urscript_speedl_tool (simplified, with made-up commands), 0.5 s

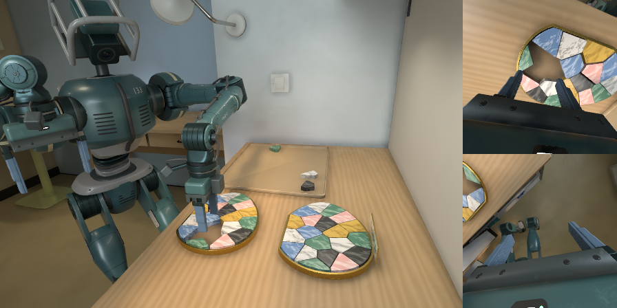R -381 215 523, 0 100 0, -71 0 -70, 110. L -83 377 581, 1 100 0, 27 0 96, 67. Base. Camera 444, -2 35 94, 100 7 0

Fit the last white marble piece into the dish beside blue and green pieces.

right: speedl(in_tool([0.000, 0.000, 0.000, 0.00, 0.00, 0.00]), a=5)
right: rq_move(0)
left: speedl(in_tool([-0.132, 0.217, -0.004, -0.01, 0.00, -1.15]), a=5)
left: rq_move(98)
set_base([0.000, 0.000, 0.000])
